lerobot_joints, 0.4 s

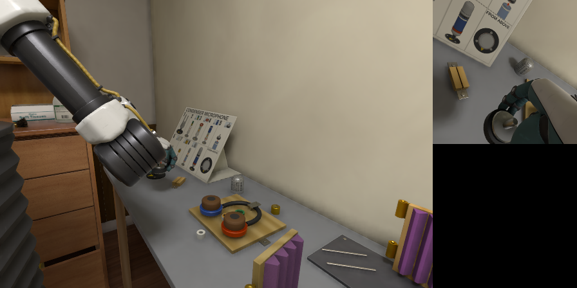R joints -20 37 120 -2 -101 97, 278 -459 116, 0 0 -100, 9 -100 0, 45, tips 15 16 124, 24 76 126, 6 75 126, -10 41 57, -21 41 52. Torso joints 442. Base. Camera -488 -397 402, 91 -32 -26, -32 -95 2
{"j1.pos": -20.0, "j2.pos": 37.1, "j3.pos": 120.2, "j4.pos": -2.2, "j5.pos": -101.4, "j6.pos": 97.3, "grip.pos": 47, "thumb_x.pos": 14.7, "thumb_y.pos": 15.7, "thumb_z.pos": 124.4, "index_x.pos": 23.6, "index_y.pos": 75.7, "index_z.pos": 125.7, "middle_x.pos": 6.2, "middle_y.pos": 75.4, "middle_z.pos": 125.6, "ring_x.pos": -10.0, "ring_y.pos": 41.3, "ring_z.pos": 57.0, "little_x.pos": -21.5, "little_y.pos": 41.1, "little_z.pos": 51.5, "t1.pos": 441.5, "forward.pos": 0.0, "left.pos": 0.0, "turn_left.pos": 0.0}

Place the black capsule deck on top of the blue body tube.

{"j1.pos": -10.8, "j2.pos": 38.3, "j3.pos": 117.8, "j4.pos": 1.3, "j5.pos": -96.1, "j6.pos": 79.0, "grip.pos": 32, "thumb_x.pos": 15.2, "thumb_y.pos": 31.5, "thumb_z.pos": 121.6, "index_x.pos": 22.6, "index_y.pos": 68.1, "index_z.pos": 124.7, "middle_x.pos": 6.2, "middle_y.pos": 66.9, "middle_z.pos": 123.6, "ring_x.pos": -10.2, "ring_y.pos": 42.4, "ring_z.pos": 55.8, "little_x.pos": -21.3, "little_y.pos": 41.5, "little_z.pos": 51.4, "t1.pos": 441.5, "forward.pos": 0.0, "left.pos": 0.0, "turn_left.pos": 0.0}
